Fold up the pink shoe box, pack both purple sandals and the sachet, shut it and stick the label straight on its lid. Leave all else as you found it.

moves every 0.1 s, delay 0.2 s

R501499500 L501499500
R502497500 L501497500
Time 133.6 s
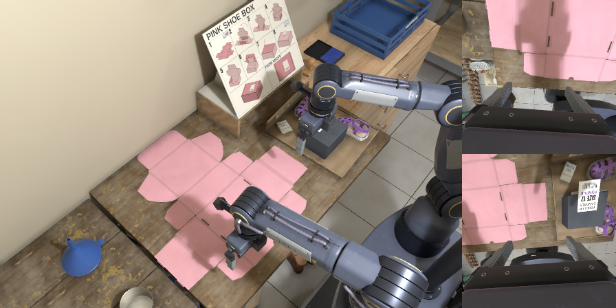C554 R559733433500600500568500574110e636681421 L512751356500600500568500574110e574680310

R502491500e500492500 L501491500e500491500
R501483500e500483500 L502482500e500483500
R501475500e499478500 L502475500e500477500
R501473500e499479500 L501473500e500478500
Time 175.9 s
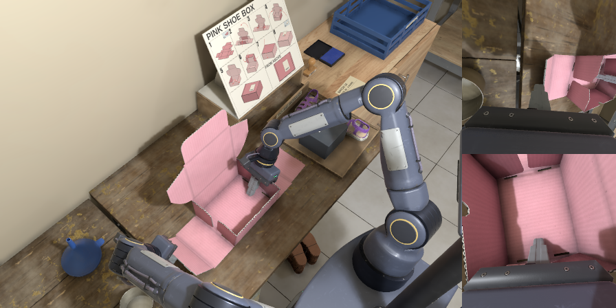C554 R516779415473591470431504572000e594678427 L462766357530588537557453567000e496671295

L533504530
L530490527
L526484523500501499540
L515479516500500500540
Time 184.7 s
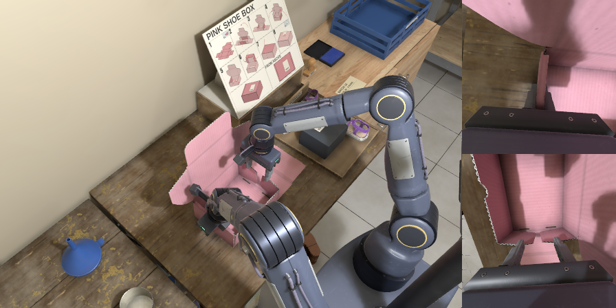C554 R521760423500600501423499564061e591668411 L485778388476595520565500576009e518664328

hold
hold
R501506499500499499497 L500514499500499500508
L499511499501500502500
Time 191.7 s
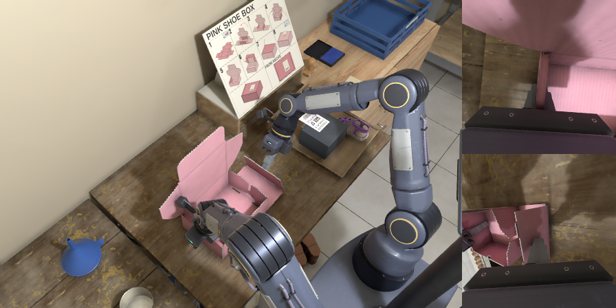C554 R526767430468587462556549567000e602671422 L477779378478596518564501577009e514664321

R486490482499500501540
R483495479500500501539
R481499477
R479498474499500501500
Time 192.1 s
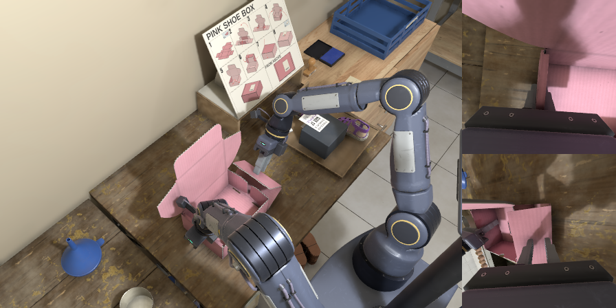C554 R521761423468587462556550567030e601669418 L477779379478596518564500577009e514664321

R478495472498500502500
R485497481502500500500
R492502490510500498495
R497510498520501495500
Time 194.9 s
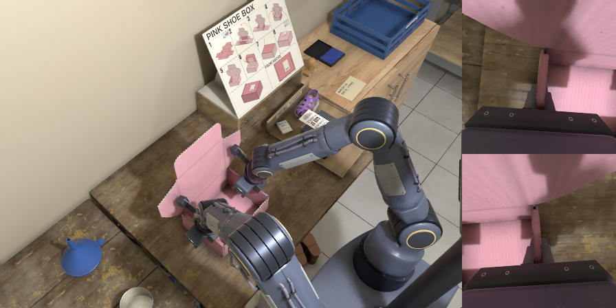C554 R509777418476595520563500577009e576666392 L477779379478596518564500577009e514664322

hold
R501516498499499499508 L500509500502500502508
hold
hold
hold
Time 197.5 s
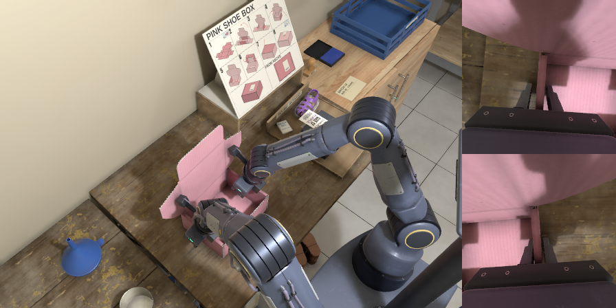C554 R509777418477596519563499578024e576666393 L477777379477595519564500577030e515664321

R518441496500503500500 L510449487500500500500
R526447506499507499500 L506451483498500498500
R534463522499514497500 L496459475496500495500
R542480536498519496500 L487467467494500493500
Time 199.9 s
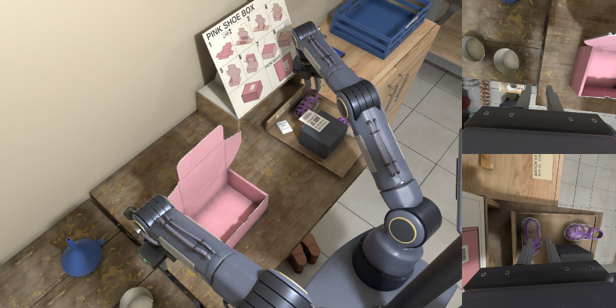C554 R573755508528596499582476448024e584694435 L463741345500600500563500577030e518658294

hold
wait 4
L501500498
hold
hold
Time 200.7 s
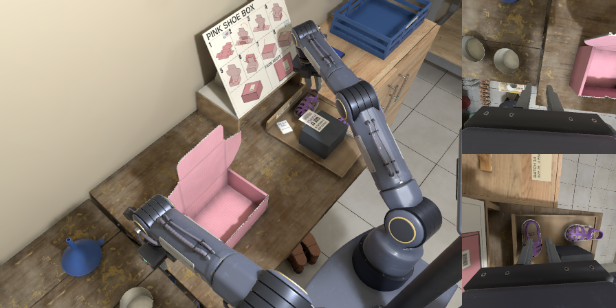C554 R574755509528596498581475447024e584696436 L463741345500600500563500578030e518658294

hold
R504512499501501500500
R508524498
R510530498500502500500
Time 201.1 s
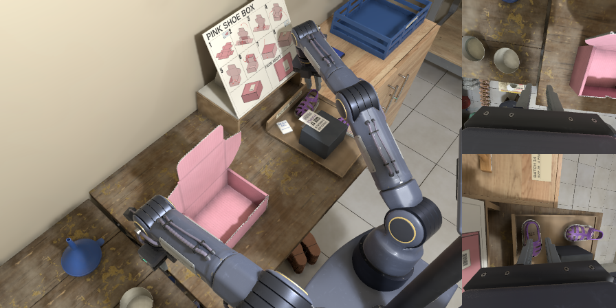C554 R574755509528596498581476447024e584696436 L463741345500600500563500577030e518658294

R510528499
R507521499500501501500
R505513498
R502505499 L501499499
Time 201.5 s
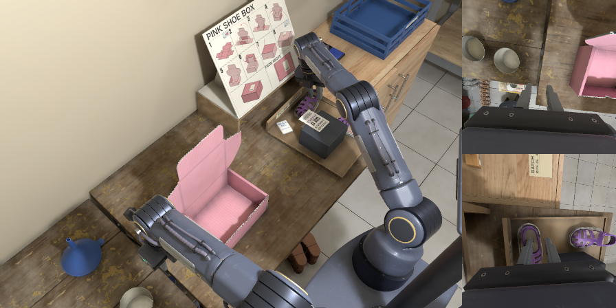C554 R577768509528596498580475445024e584696437 L463741345500600500563500578030e518658294

hold
hold
R500499499500500500476
hold
hold
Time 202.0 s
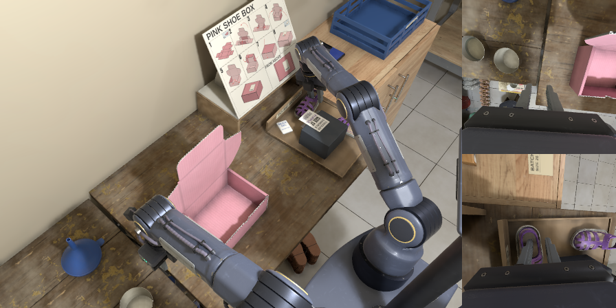C554 R578770509527596498580476445024e584696437 L464741345500600500563500578030e518658294

hold
hold
hold
hold
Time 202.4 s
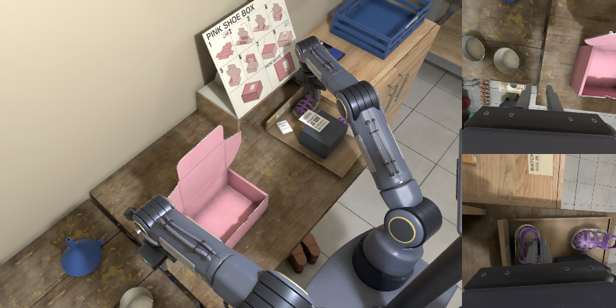C554 R578770509527596498580476445004e584696437 L464741345500600500563500577030e518658294

hold
R501475507
R500450513
R499436508501498500500
R496442495500496500500
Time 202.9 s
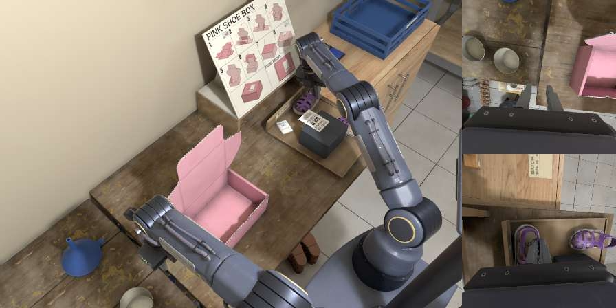C554 R578763511527596498580476445003e585697437 L463741345500600500563500578030e518658294

R488457482500490500500
R481478471500486500500
R477490464500482499500
R473494457500478500500
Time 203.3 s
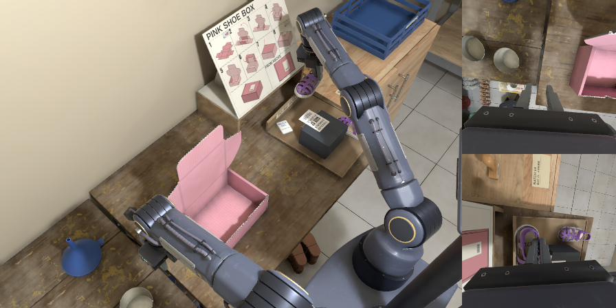C554 R574744508527596501585476453003e586694436 L464741345500600500563500578030e518658294

R468497451500475500500
R465499447500473500500e500466457
R463499445500472500500
R465499447500473500500
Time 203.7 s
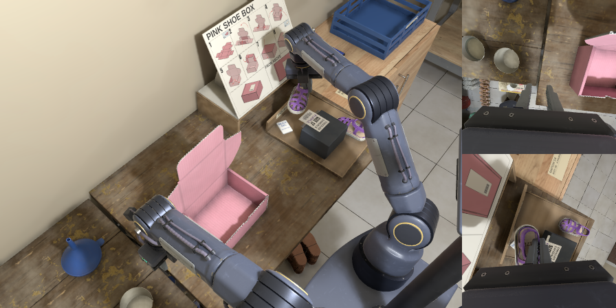C554 R562742490526596510595476482003e585675419 L464741345500600500563500578030e518658294

R465499447499473500500
R465500448499473500500
R464500447499473500500
R463499447500474500500
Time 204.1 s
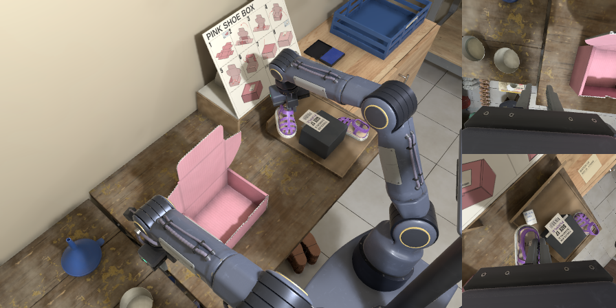C554 R547742468520596519595476521003e588665404 L464741345500600500563500577030e518658294

R463499447500475500500
R461500447500479500500
R461500450500485500500
R458501450499489500500
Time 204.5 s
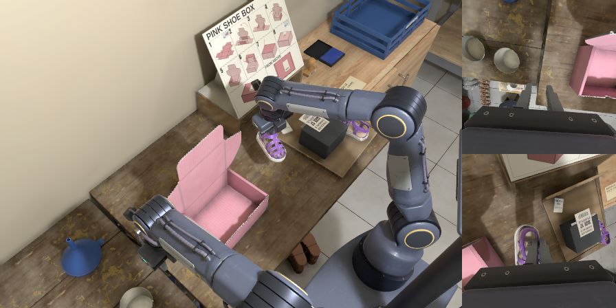C554 R532742446512596526581475554003e589661395 L463741345500600500563500578030e518658294

R458501452499493500500
R457501452500494500500
R457500452500494501500
R459500452500494501500
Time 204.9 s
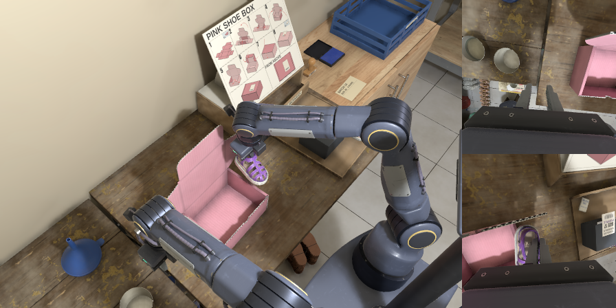C554 R514743426509596527572475565003e582662388 L463741345500600500563500578030e518658294

R458501451499494500500
R458504452500493500500
R461511456500494501500
R471530467500496501500
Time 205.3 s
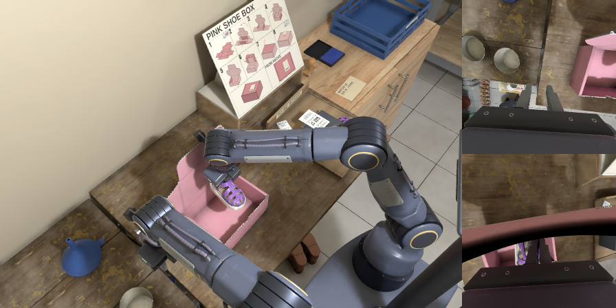C554 R496743405507596527566475571003e570667380 L463741345500600500563500578030e518658294

R484547482500498500500
R495555494
R500551499499499501500
R502536501
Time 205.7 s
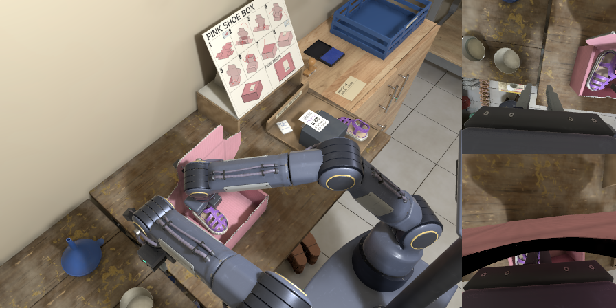C554 R485757393505596528562475574003e558677373 L463741345500600500563500578030e518658294

R502520500500500501513
R501508500500500500500
R501502500
hold
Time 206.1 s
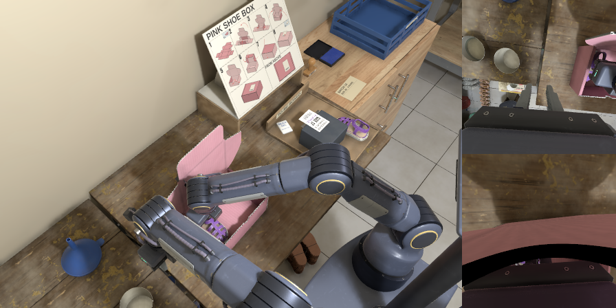C554 R485771393504596528562476575005e554681373 L463741345500600500563500577030e518658294

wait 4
R503499501
hold
hold
hold
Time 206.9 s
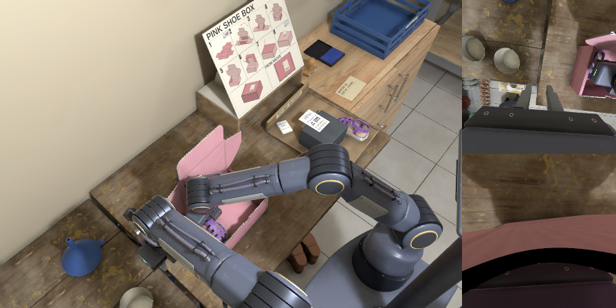C554 R485771393505596528562476575016e554681373 L463741345500600500563500578030e518658294

R502474500
R505450501500500500540
R520444505500500501500
R537458509
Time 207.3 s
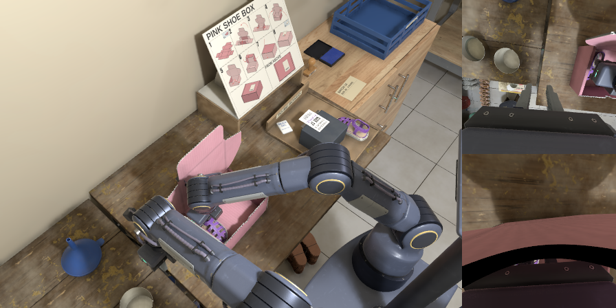C554 R486768394505596528562475575016e555680373 L463742345500600500563500578030e518658294

R552476514499500500500
R558491516498500500500
R563497517
R564498516499500501500e551476509
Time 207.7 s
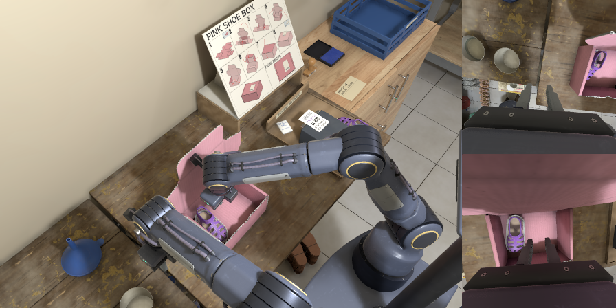C554 R498750397504596527562477575031e570667376 L463741345500600500563500577030e518658294

R563498516
R562498516499501500500
R563499517498501500500
R562499517
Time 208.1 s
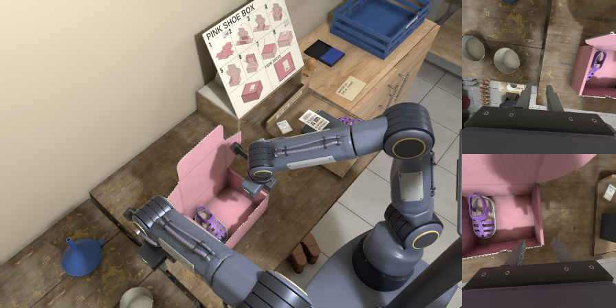C554 R524750404502597525562479576056e591657381 L463741345500600500563500578030e518658294

R561499519499500500500
R560499522498500500500
R556500530498500501500
R550502537497501501500
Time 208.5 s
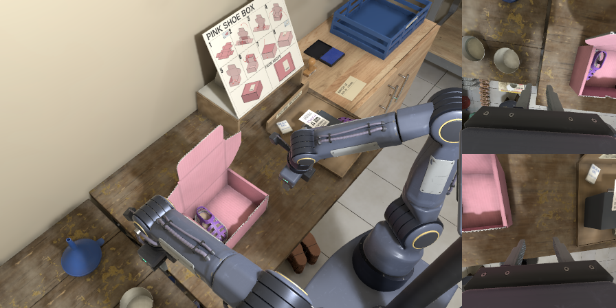C554 R549749412501597523562481576056e615653387 L463741345500600500563500577030e518658294

R546503544497501501500
R542504548497501501500
R541504549497500501500
R540503549497500502500
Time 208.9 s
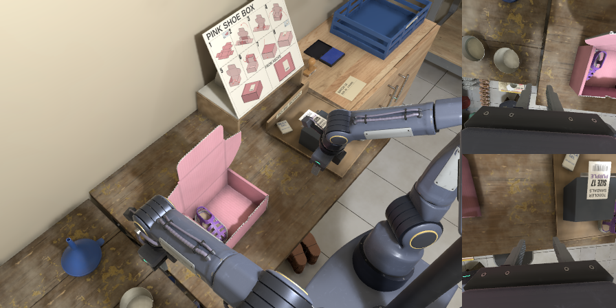C554 R570750426499598519563486576056e635656392 L464741345500600500563500578030e518658294

R540503549497501502500
R540504548497501501500
R540504548497500501500
R539504548497500502500
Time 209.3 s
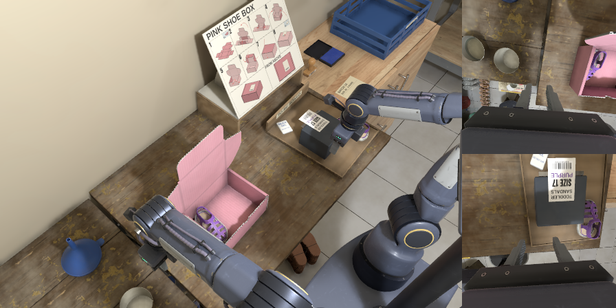C554 R586752447497599513564492577056e639657391 L464741345500600500563500578030e518658294

R536503543498500502500
R533503538498500501500
R525502530499500501500e475506521
R518502522499500501500
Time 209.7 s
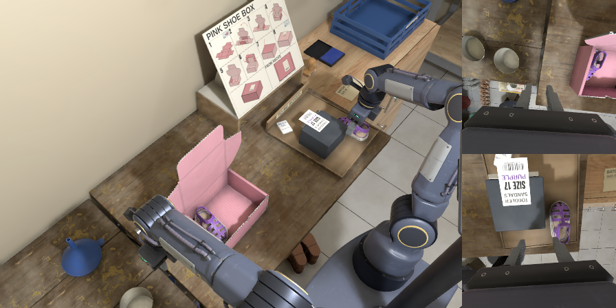C554 R602754466494599508564497577056e627656397 L464741345500600500563500578030e518658294

R512500514
R508500508
R504500503500500500500
hold
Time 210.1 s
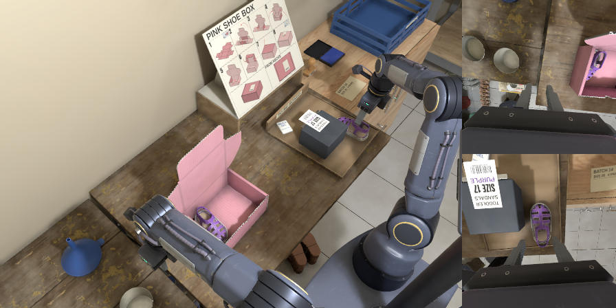C554 R610755476493600506564500577056e619659404 L464741345500600500563500577030e518658294

hold
hold
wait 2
R500499498
hold
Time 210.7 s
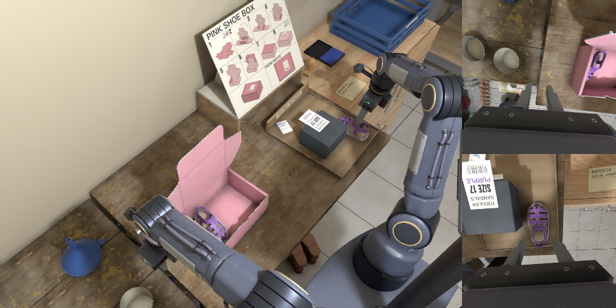C554 R611755477493600506564500577056e618659405 L464741345500600500563500578030e518658294

hold
R500499499
hold
R500502499
R499515500
R498530502
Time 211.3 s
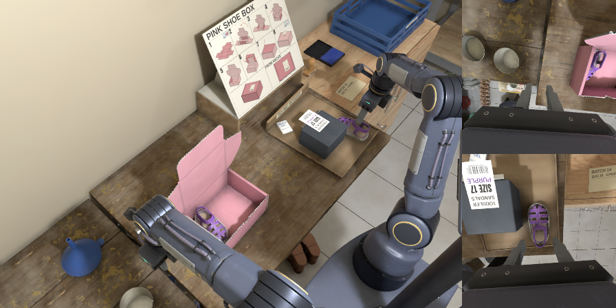C554 R611755477493600506564500577056e619659405 L464741345500600500563500578030e518658294

R498539503
R499539502
R500528501500500500500
R500516500
